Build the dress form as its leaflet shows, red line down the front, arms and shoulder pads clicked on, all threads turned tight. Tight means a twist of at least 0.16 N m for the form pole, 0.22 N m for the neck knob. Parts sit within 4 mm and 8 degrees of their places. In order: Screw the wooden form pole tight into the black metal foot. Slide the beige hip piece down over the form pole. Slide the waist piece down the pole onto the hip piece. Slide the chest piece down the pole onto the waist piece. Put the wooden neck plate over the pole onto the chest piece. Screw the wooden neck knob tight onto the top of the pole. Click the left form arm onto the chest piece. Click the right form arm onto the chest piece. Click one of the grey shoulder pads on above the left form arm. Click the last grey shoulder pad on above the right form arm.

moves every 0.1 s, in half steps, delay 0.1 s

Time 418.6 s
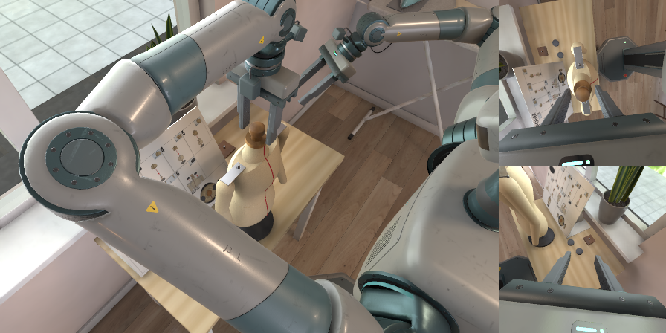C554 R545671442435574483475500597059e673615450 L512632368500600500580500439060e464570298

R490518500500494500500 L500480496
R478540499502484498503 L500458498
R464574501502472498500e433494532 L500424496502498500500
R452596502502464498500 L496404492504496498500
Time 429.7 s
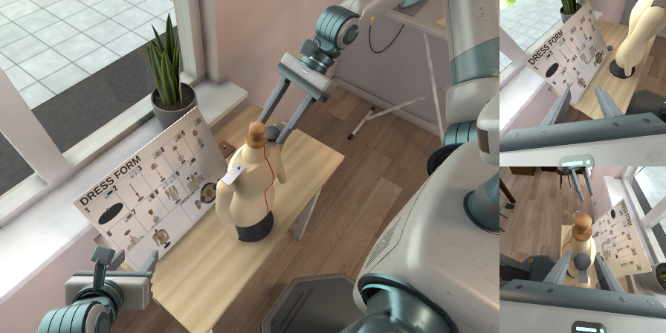C554 R519645379452576456432500574058e622573451 L450671313500574567600500501060e473621186

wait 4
L502498500
hold
R504498500
hold
hold
R514476508e520496499
R523454519
R537424531
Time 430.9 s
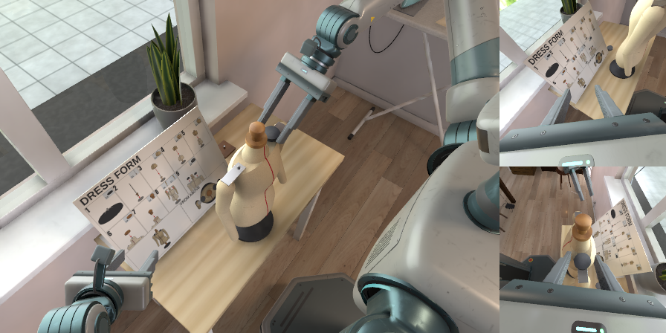C554 R520645379452576456432500574058e623572451 L450672313500574567600500501060e473621186

R545414544500498500500
R544440570500494500500
R537484595502492498500e559558518
R520540609502490498500e537568523
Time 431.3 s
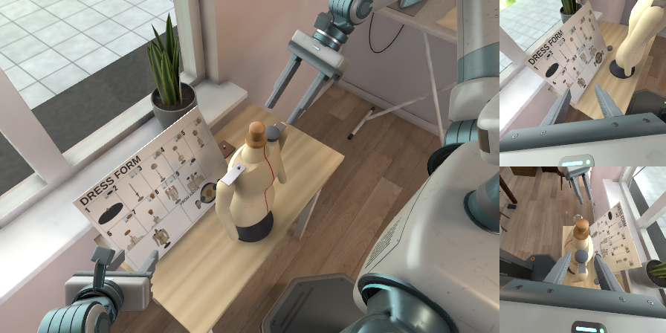C554 R525633385453576456432499573058e634574451 L450671313500574567600500501060e473621186

R508580608504490496503
R497608598504490496500
R489622588504490494500
R482630571506490496500e461554523
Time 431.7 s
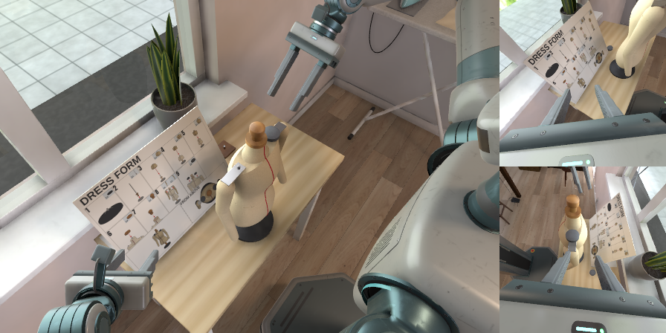C554 R527642402456578455428500569061e638585455 L450671314500574567600500501060e473621186

R476636557506490496500e447548520
R473642543506488496500e435544518
R469644533506488494500
R467646531506490496500
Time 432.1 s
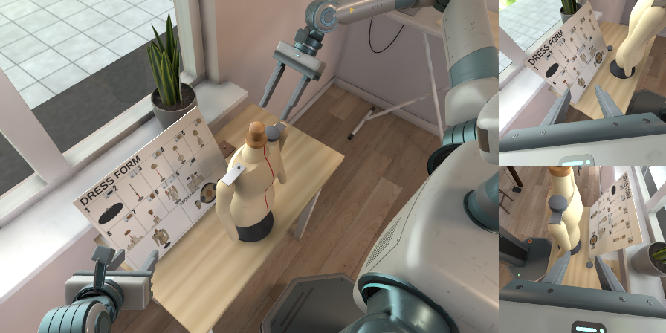C554 R523663412461580454424500565061e632594459 L450671314500574567600500501060e473621186

R465644531508490496500
R467644535506492496500
R467642535506492496500e420562507
R467644531506492496500
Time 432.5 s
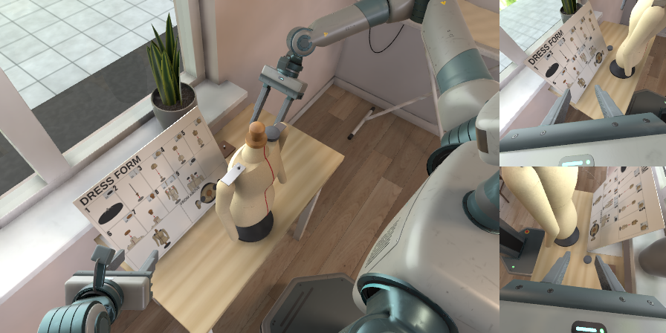C554 R517686417466582454420500560061e620603461 L450671314500574567600500501060e473621186

R465642523506490498500
R466638505506492498500
R466626489506492498500
R473598477
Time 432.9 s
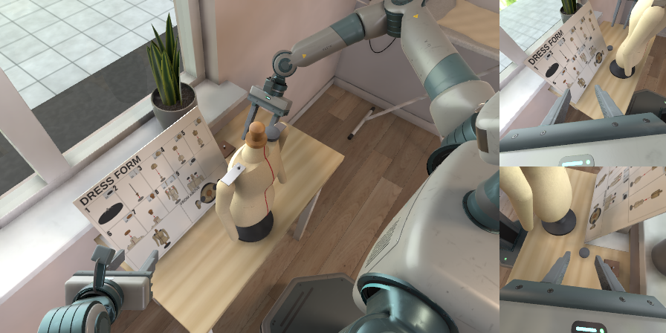C554 R512706421470584454417500556061e608614461 L450671314500574567600500501060e473621186

R481570475e448536492
R489540484e468516495
R496518490
hold
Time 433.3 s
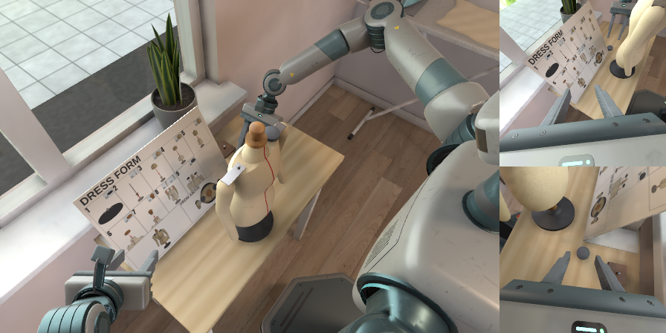C554 R508722418472585455416500554061e599621460 L450672313500574567600500501060e473621186

hold
hold
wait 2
R494512492
R487528484
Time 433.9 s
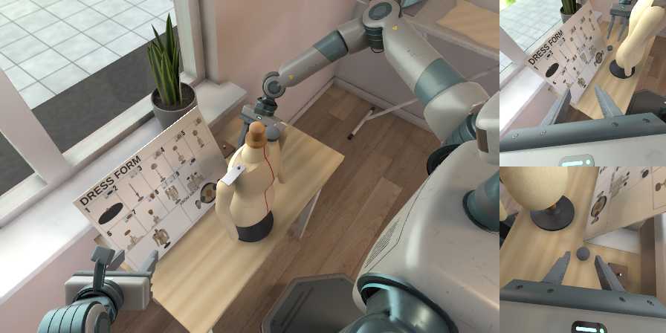C554 R507723417471585456416500554061e598621460 L450672313500574567600500501060e473621186

R479548473
R477556471
R481552471
R485540477500500502500
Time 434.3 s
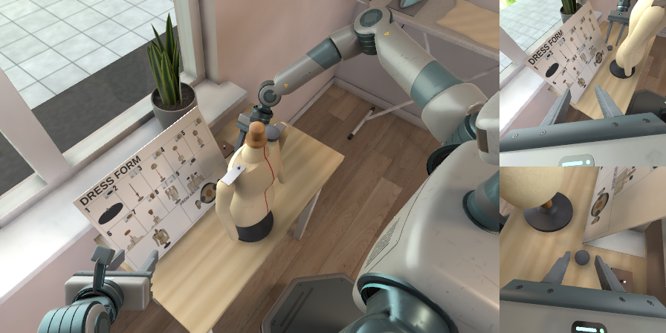C554 R504730414472585455416500554061e594625458 L450672313500574567600500501060e473621186

R492524486
hold
hold
R502500498
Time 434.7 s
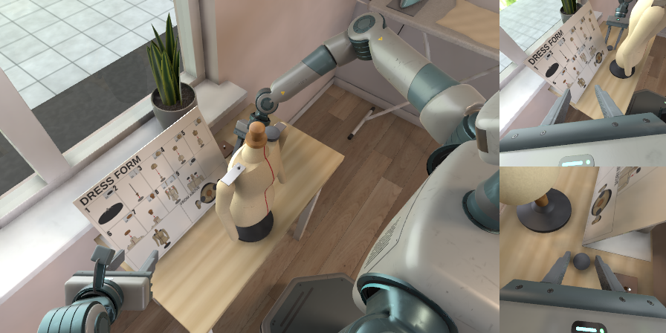C554 R502734411471585455416500554061e590628457 L450672313500574567600500501060e473621186

R502500498500500500460
R502500498500500500460
R502498500500500500460
R502498500500500500490
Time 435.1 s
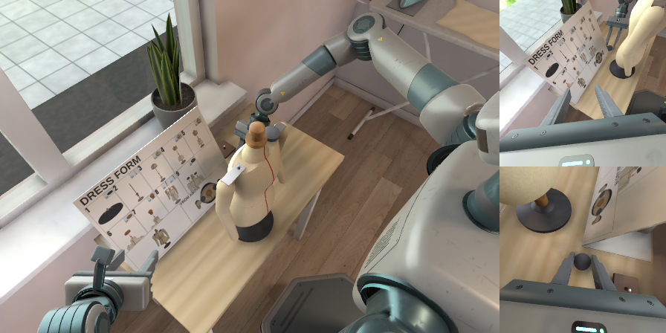C554 R502734411471585455416500554041e590629457 L450672313500574567600500501060e473621186

R504498500500500500490
R502498500500500500490
hold
R502498500
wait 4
R502474500
R504446500
R508410504500502500500e520442509
